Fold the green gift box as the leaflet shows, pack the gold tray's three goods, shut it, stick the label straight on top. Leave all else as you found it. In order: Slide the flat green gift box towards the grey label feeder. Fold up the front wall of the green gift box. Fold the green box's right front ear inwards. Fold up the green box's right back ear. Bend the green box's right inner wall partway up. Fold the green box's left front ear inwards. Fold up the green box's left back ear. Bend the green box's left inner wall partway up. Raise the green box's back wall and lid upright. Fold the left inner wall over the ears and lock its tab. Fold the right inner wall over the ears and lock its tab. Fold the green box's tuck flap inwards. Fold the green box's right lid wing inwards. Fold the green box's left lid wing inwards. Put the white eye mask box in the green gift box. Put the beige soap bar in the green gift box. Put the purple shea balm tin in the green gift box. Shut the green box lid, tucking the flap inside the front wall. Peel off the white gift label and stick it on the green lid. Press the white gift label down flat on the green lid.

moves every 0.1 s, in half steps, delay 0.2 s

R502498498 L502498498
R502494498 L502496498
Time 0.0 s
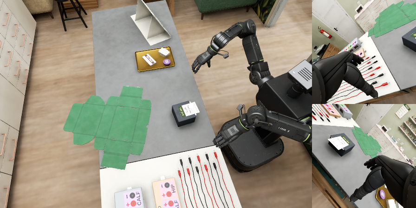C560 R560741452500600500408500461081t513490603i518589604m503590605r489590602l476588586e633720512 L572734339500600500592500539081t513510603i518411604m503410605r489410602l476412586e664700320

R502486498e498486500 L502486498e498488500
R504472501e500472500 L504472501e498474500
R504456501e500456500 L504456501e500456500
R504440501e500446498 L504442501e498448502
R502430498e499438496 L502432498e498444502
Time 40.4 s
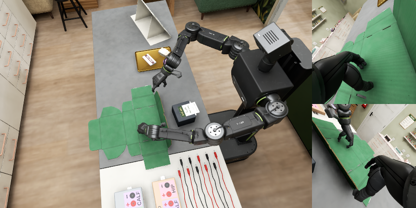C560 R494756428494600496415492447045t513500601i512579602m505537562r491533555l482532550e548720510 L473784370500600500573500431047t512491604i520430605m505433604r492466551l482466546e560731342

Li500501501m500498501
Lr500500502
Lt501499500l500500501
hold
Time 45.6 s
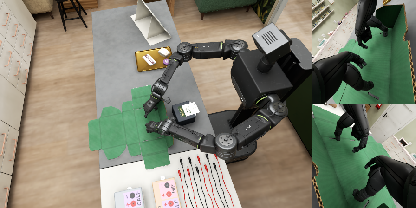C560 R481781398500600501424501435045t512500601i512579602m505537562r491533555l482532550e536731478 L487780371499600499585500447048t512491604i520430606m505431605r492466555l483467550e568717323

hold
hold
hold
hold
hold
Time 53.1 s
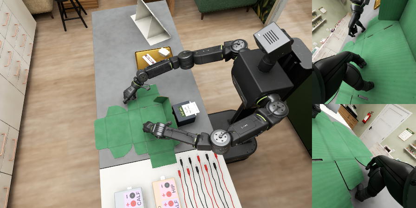C560 R444787424480596482429473435029t512511591i513568591m505537562r492534556l482533550e537740469 L481784372499600500573500432049t513492604i520430605m505430605r492466555l483467550e564725330

R499502494t503500500
R499496494
R499488492
R499480492 Lt502497500
R500474490t504501499
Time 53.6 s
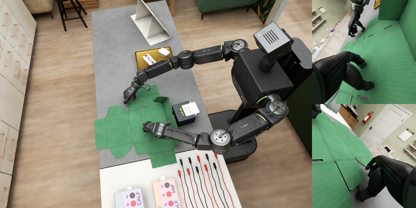C560 R444787424480596482429473435029t511511591i513568591m505537562r492534556l482533550e537740470 L481784372499600499573500432049t513492605i520430605m505430605r492466555l483467550e564725330

R502468488
R502466488t505501499 Lt502496501i499503501
R502466486
R500470486
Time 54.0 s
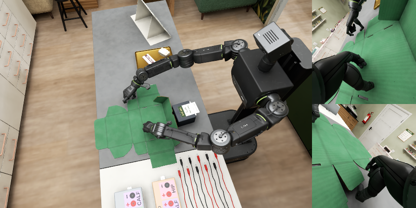C560 R444783423480596482429473435029t512511591i513568591m505537562r492534556l482533550e537738472 L481784372499600500573500432049t513492604i520431605m505430605r492466555l483467550e564725330

R500480488 Li499502500m500493502
R499490492
hold
Lt502496500
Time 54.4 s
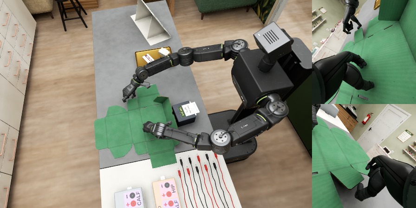C560 R445778422480596482429473435028t513512590i513568591m505537562r492534556l482533550e537736473 L481784372499600500573501432049t513491605i520431606m505430605r492466555l483467550e564725330

Rt503499500 Lm500494502
hold
R498508502
R496528514498502502500t502499500 Lt502496500
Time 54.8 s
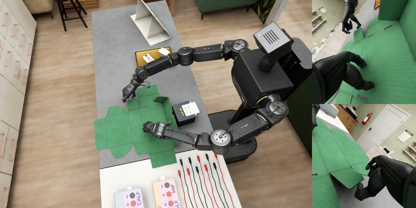C560 R445777422480596482429473435028t514512590i513568591m505537562r492534556l482533550e537736473 L481784372499600500573501432049t513491605i520431606m505430605r492466555l483467550e564725330

R494546525
R494560523
R496556516t500499500
R497542508t498500500 Li500501499m501495501
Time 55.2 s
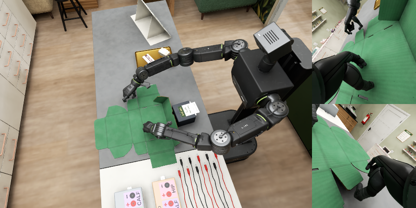C560 R444781424479596481429472436028t515511590i513568591m505537562r492534556l482533550e537738474 L481784372499600500573501432049t513491605i520431606m505430605r492466555l483467550e564725330

R498522498
R501510482t498500500
R504502470 Lt501496500i500499500
R505492464504498501500 Lm500496502
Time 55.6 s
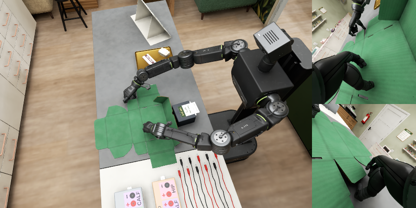C560 R444787425479596481429471436029t514511590i513568591m505537562r492534556l482533550e538741472 L481784371499600500573500432048t513491604i520432605m506429605r492466555l483467550e564725330

R507478465507494505500 Lt500496500
R507462465513488510500 Li500498501
R512452461520482517500 Lm499497502
R514448449525478522500
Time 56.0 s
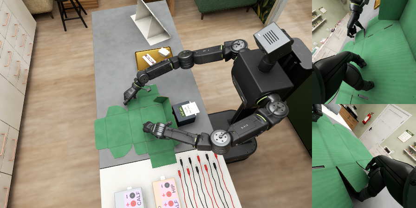C560 R445785420478596483430472434029t512511591i513568591m505537562r492534556l482533550e537740471 L481784371499600500573500432048t513491604i520432605m506429605r492466555l483467550e564725330

R517452438528474527500t502501500 Li501497500
R521462426530472529500e493470491
R522474420528474529500t502501500 Li501496501
R520488418521480523500
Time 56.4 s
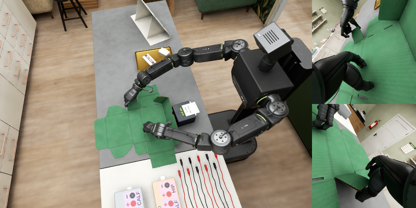C560 R447777413468594492442474423029t512511591i513568591m505537562r492534556l482533550e537737472 L481784372499600500573501432048t513491604i519432605m505429605r492466555l483467550e565726330

R520504418514486516500 Li501497500
R516522422 Lt500496501m499497502
R515540427 Lm499498502
R512556437
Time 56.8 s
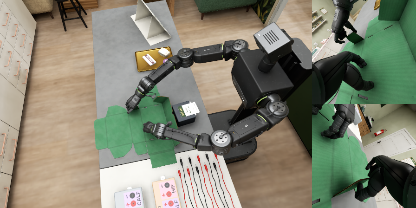C560 R450774400457590499454477414028t513511591i513568591m505537562r492534556l482533550e536734468 L481784371499600500573501432049t513491604i520431606m505429605r492466555l483467550e565726330

R509560451 Li499501500
R505546468t500500499 Li499502500
Lt500495500
R499512494 Lm500498501
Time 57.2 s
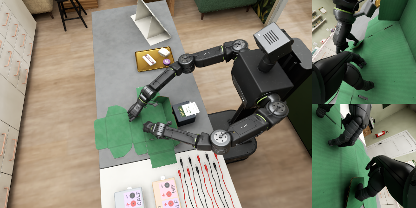C560 R452782391456590499455477414028t513511591i513568591m505537562r492534556l482533550e537737459 L481784372499600500573501432050t513491605i520429605m505430605r492466555l483467550e564725330

hold
Rt501499500
hold
hold
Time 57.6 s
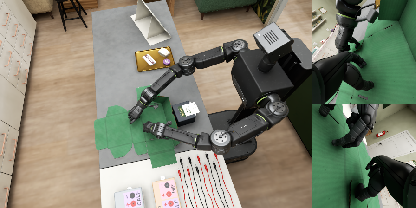C560 R453784390456590499455477414028t513512590i513568591m505537562r492534556l482533550e538738457 L481784372499600500573500432049t513491605i520430605m505430605r492466555l483467550e564725330

R498478514 Li500501500
R498452528 Lm500499502
R497430544500500498500
R500422555499498496500t500499500e489458573
R507420576496492485500
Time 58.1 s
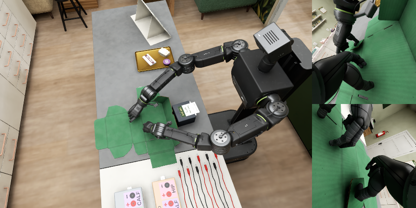C560 R453780392456590499455477414028t514511590i513568591m505537562r492534555l482533550e537737459 L481784372499600500573500432049t513491605i520430605m505430605r492466555l483467550e564725330

R514422597493488477500t499500500 Li500501500
R521446614488488472500 Lt499495500
R525476627486492474500 Lm500499502
R528508634485498476500 Li500502500
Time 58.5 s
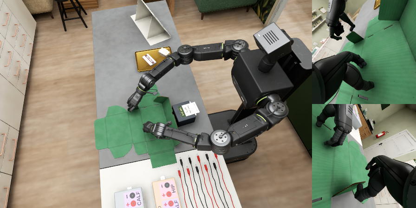C560 R454767404463593496456478413029t513511591i513568591m505537562r492534555l482533550e536731472 L481784372499600500573500432049t513491605i520430605m505430605r492466555l483467550e564726330

R530530638485502478500 Lt499494500
R531542640487506480500e540524609 Lm500499502
R531548642485508480500
R531550640485508480500
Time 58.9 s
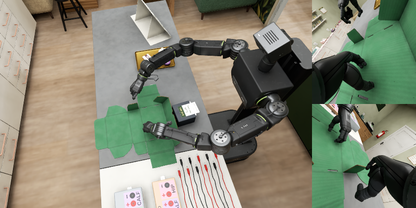C560 R459768425475596488455477414029t513511591i513568591m505537562r492534555l482533550e539733490 L481784372499600500573501432049t513492604i520431605m505430605r492466555l483467550e564726330

R528554634487506480500
R521564602490504484500
R512572565 Lt499493500
R506572529
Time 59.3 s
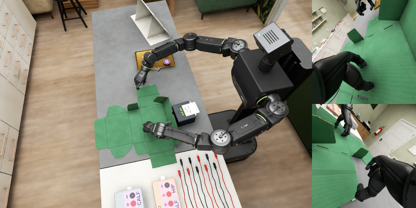C560 R464775447484597481449475418029t513511591i513568591m505537562r492534555l482533550e547737506 L481784372499600500573501432049t513492604i520431605m505430605r492466555l483467550e564725330

R503562509 Li499500500
R500542500
R501524496500502500500
R500510490
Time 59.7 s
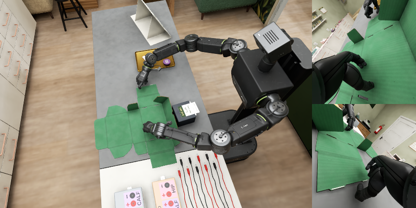C560 R466786453487597479448475418029t513511591i513568591m505537562r492534556l482533550e550742508 L481784372499600500573501432049t513492604i520431605m505430605r492466555l483467550e564726330

R500506484 Lt499492500
Li501500500m501499501
hold
Rt502500500
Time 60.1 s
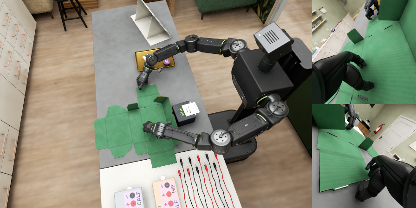C560 R466787452486597479447475419028t512511590i513568591m505537562r492534555l482533550e550743508 L481784372499600500573501432049t512492604i519431605m505430605r492466555l483467550e564726330

hold
Lm500500502
hold
Rt502500500 Li500500501
R499506492
R500506490t502499500 Lt499492500
R502506488
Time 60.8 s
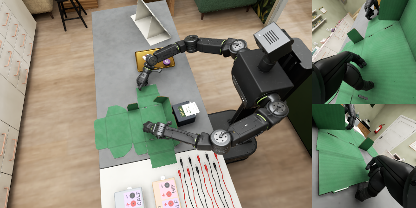C560 R466787451486597479447475419028t512511590i513568591m505537562r492534555l482533550e550743508 L481784372499600500573501432049t513491604i520431605m505430605r492466555l483467550e564726330

R502506486 Lm501501501
Rt503499500
R500504490 Li500499500
R500500490t505500500
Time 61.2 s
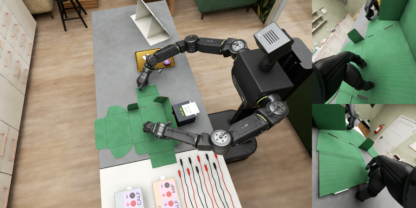C560 R466787451486597480447475419029t511511590i513568591m505537562r492534555l482533550e550743508 L481784372499600500573501432048t513491605i520431606m505430606r492466555l483467550e564726330

R500494488 Li500499500
R500486488t506501500 Li500499500
R500476486 Li500498499
R502470484 Lt499491499
R503466482
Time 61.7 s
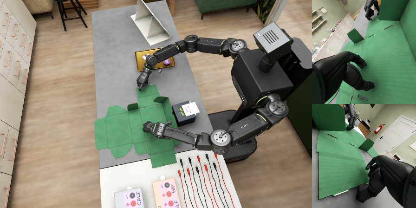C560 R466786450486597479447475419030t511510591i513568591m505537562r492534555l482533550e550743508 L481784372499600500573501432048t513492605i520432606m505431605r492466555l483467550e564726330

R503466482t507503499 Lt499490500m500500501
R503466482 Li500500501
R503468480t507503498 Lt499489500m500499501
R501472480t508503498
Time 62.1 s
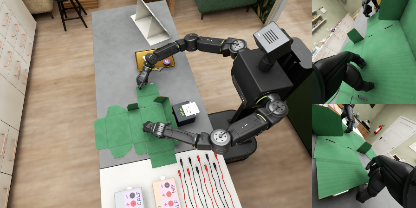C560 R467781449486597479447475419030t510509591i513568591m505537562r492534555l482533550e550741508 L480784372499600499573500432050t513492604i520430605m505431605r492466555l483467550e564726330

R501482482 Li500501500m501500501
R500490486t507502499
Li500502500
hold
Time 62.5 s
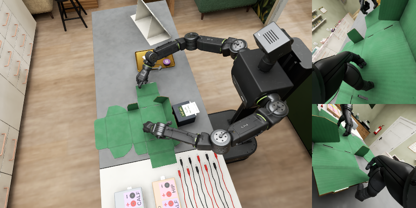C560 R467776448486597479447475419028t513512590i513568591m505537562r492534555l482533550e549739509 L481784372499600500573500432049t512491605i520429605m505430605r492466555l483467550e564726330

Rt505500499
Lt499489499i500503500
R500504490t505499499
R503500482
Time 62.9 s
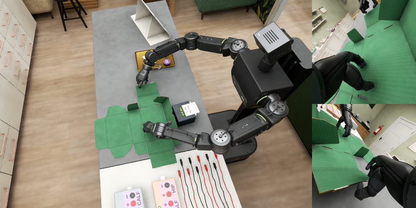C560 R467775448486597479447475419027t514513590i513568591m505537562r492534555l482533550e549739509 L481784372499600500573500432049t513491605i520429605m505430605r492466555l483467550e564726330

R504494474t504498500
R505492464 Li500504500
R506492460
R506492458t505499499
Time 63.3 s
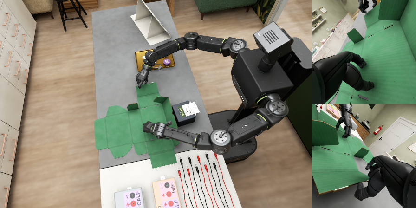C560 R467774446486597479447475419028t513512590i513568591m505537562r492534555l482533550e549738509 L481784372499600500573501432050t513492604i520429605m505430605r492466555l483467550e564726330

R507494456
R507496456
R507498456 Li500505500
R506500458t506498500 Lt499488500
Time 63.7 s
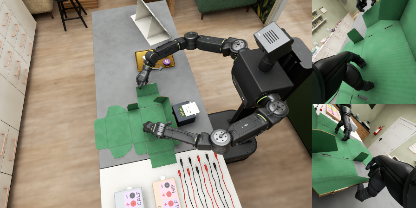C560 R468771442486597480447475419028t512512590i513568591m505537562r492534555l482533550e548737507 L481784372499600500573501432049t512491604i520429605m505430605r492466555l483467550e564726330

R506500458 Lm500502502
R506500460t505496500
R505502464t504496500
R504504472t503496500 Lt499489499m500502501
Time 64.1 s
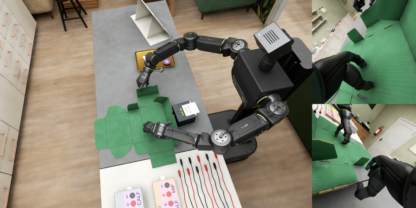C560 R469768436486597479447475419026t514513590i513568591m505537562r492534555l482533550e547736506 L481784372499600500573500432048t513491605i520432605m505429605r492466555l483467550e564726330

Rt502496500
Rt501496500 Li500499500m500503501
Rt500496500
Rt500497500 Li499498500
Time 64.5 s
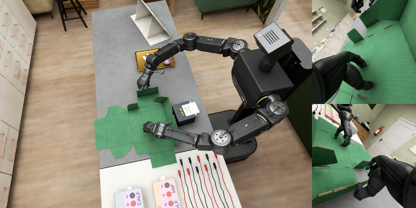C560 R470768433486597479447475419028t516511590i513568591m505537562r492534555l482533550e546736505 L481784372499600500573501432047t513491605i520434605m505429605r492466555l483467550e564726330

Rt500497500 Lt499490499
Rt500498500 Li500497500
R496502499 Lm501504501
R495498505 Li500497500
